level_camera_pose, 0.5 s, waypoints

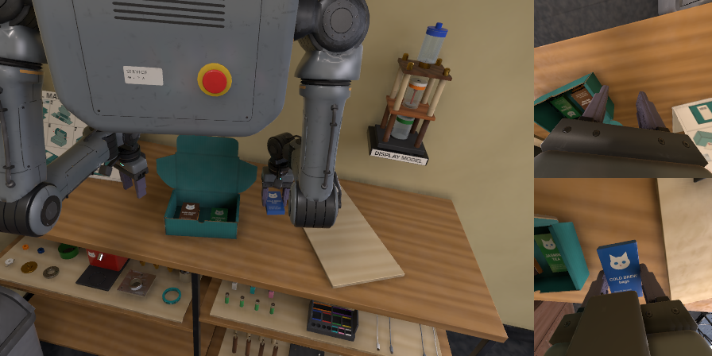R 98 714 899, 0 100 0, 99 0 12, 57. L -334 673 853, 0 100 9, -83 -5 55, 50. Base. Camera 836, 6 57 82, 99 -10 0
R525678475500600500599500512057 L416668463500600509417495555050 B500500500

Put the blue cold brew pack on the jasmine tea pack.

R480680477500600500600500502054
